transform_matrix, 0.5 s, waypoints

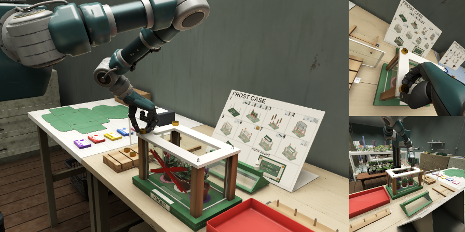R 394 -35 213, 0 0 -100, 93 -36 0, 17, tips 15 31 124, 24 63 125, 5 62 125, -10 42 56, -22 42 51. Base. Camera -129 -849 565, 60 74 -30, 78 -63 1
matrix: 0.360 0.933 0.000 0.394 0.933 -0.360 0.000 -0.035 0.000 0.000 -1.000 0.213; gripper: 0.017; thumb: 0.015 0.031 0.124; index: 0.024 0.063 0.125; middle: 0.005 0.062 0.125; ring: -0.010 0.042 0.056; little: -0.022 0.042 0.051
base: 0.000 0.000 0.000

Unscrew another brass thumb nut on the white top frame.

matrix: -0.151 0.989 0.010 0.395 0.989 0.151 0.000 -0.034 -0.002 0.010 -1.000 0.213; gripper: 0.019; thumb: 0.015 0.029 0.124; index: 0.024 0.065 0.125; middle: 0.005 0.064 0.125; ring: -0.010 0.043 0.056; little: -0.021 0.042 0.051
